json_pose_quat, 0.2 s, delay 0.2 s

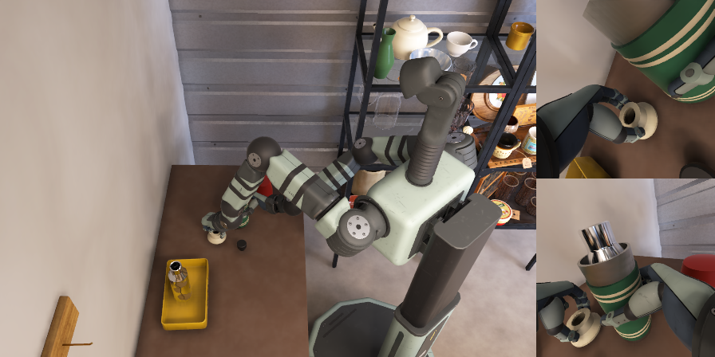R 524 245 73, 30 86 -41, 94 -33 1, 68, tips 13 -2 105, 18 82 107, 4 75 107, -10 76 103. L 514 343 36, 0 0 -100, -99 -17 0, 39, tips 13 -12 104, 20 -64 105, 5 -63 105, -8 -34 53. Base. Camera -346 823 1425, 51 -42 -76, -64 -77 0
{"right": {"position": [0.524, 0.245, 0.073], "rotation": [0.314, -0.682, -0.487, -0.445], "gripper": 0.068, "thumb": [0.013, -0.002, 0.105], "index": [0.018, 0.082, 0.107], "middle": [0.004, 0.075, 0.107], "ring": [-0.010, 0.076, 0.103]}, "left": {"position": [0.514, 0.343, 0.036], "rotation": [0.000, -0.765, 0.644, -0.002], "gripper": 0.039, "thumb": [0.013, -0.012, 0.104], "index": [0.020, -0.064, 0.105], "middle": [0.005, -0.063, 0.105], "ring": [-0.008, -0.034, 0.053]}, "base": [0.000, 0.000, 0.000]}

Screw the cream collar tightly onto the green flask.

{"right": {"rotation": [0.314, -0.683, -0.487, -0.444], "gripper": 0.053, "thumb": [0.013, 0.025, 0.106], "index": [0.018, 0.071, 0.108], "middle": [0.004, 0.063, 0.106], "ring": [-0.010, 0.070, 0.103]}, "left": {"position": [0.514, 0.340, 0.093], "rotation": [-0.001, -0.797, 0.604, -0.003], "gripper": 0.024, "thumb": [0.015, -0.036, 0.100], "index": [0.019, -0.051, 0.103], "middle": [0.005, -0.049, 0.101], "ring": [-0.008, -0.034, 0.051]}}
